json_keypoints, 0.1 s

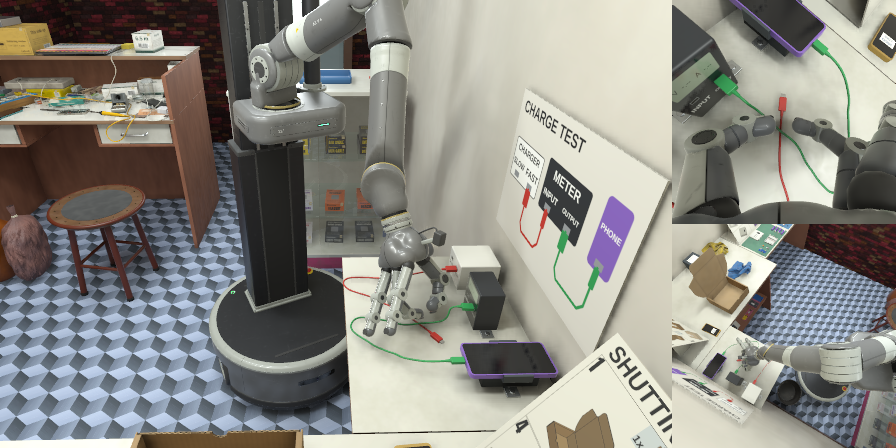R 747 50 40, 63 3 -78, 21 -97 13, 19, tips 0 -22 158, 30 124 157, 0 20 160, -30 125 157. Base. Camera 1256 -398 644, -77 37 -52, 44 90 0
{"arm": {"points": [672.2, 46.0, 133.9, 743.2, 69.2, 38.0, 751.5, 31.2, 42.9], "thumb": [0.0, -22.3, 158.3], "index": [30.3, 124.5, 157.0], "middle": [0.0, 20.3, 160.3], "ring": [-30.3, 125.0, 156.7]}, "base": [0.0, 0.0, 0.000]}

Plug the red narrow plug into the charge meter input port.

{"arm": {"points": [693.4, 42.3, 133.3, 758.3, 71.4, 34.6, 769.8, 33.4, 39.1], "thumb": [0.0, -22.7, 158.3], "middle": [0.0, 19.9, 160.3], "ring": [-30.3, 125.2, 156.9]}}
